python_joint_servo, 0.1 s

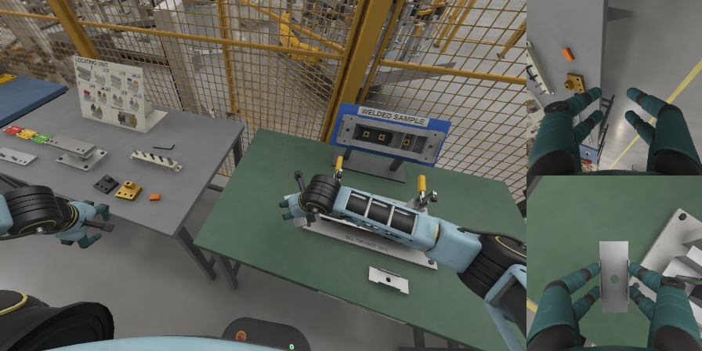R joints 54 31 -80 105 -139 73 -40, 474 -38 928, 35 16 -92, 41 -91 -1, 34, tips 19 -25 130, 19 25 131, -19 25 131, -19 -25 131. L joints 27 120 -67 133 -128 43 -134, 302 501 990, 27 30 -92, -96 4 -27, 32, tips 19 24 131, 19 -24 131, -19 -24 131, -19 24 131. Torso joints 811. Base. Camera 128 13 1506, 62 10 -77, 15 -99 0
right.servo_j([0.936, 0.545, -1.392, 1.824, -2.424, 1.273, -0.707])
right.gripper.move(0.034)
right.move_thumb(0.019, -0.025, 0.130)
right.move_index(0.019, 0.025, 0.131)
right.move_middle(-0.019, 0.025, 0.131)
right.move_ring(-0.019, -0.025, 0.131)
left.servo_j([0.470, 2.090, -1.173, 2.329, -2.235, 0.745, -2.333])
left.gripper.move(0.032)
left.move_thumb(0.019, 0.024, 0.131)
left.move_index(0.019, -0.024, 0.131)
left.move_middle(-0.019, -0.024, 0.131)
left.move_ring(-0.019, 0.024, 0.131)
torso.move(0.811)
base.move(0.000, 0.000, 0.000)

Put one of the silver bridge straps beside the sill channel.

right.servo_j([0.956, 0.620, -1.293, 1.796, -2.344, 1.401, -0.526])
right.gripper.move(0.019)
right.move_thumb(0.019, -0.012, 0.126)
right.move_index(0.019, 0.003, 0.123)
right.move_middle(-0.019, 0.002, 0.123)
right.move_ring(-0.019, -0.003, 0.123)
left.move_middle(-0.019, -0.023, 0.131)
left.move_ring(-0.019, 0.024, 0.130)
